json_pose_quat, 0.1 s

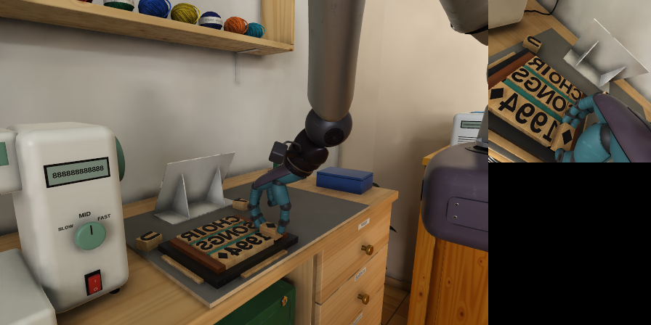R 427 77 815, 0 0 -100, 100 0 0, 37, tips 15 19 124, 24 71 126, 6 72 125, -10 43 56, -22 42 51. Base. Camera 63 521 1062, 69 -70 -20, -72 -70 -1
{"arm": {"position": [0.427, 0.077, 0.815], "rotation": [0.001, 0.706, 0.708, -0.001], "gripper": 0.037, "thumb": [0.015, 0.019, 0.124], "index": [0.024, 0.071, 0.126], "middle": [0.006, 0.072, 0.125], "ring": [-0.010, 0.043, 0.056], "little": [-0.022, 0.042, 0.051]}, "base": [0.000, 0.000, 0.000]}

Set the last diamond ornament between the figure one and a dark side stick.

{"arm": {"position": [0.429, 0.077, 0.813], "gripper": 0.023, "thumb": [0.015, 0.031, 0.122], "index": [0.023, 0.065, 0.125], "middle": [0.006, 0.067, 0.124], "ring": [-0.010, 0.042, 0.056]}}
